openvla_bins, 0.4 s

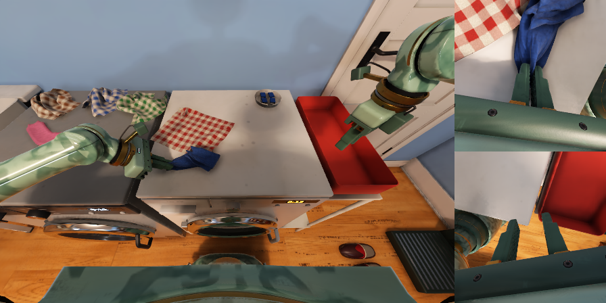R 305 -25 385, -1 58 82, 88 -39 29, 32. L -193 43 494, 57 29 77, 37 75 -55, 5. Base. Head 0 54. Camera 1295, 0 -58 -81

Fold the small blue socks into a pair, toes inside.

128 128 128 128 128 128 75 135 113 112 110 96 153 5 128 128 128 128 128
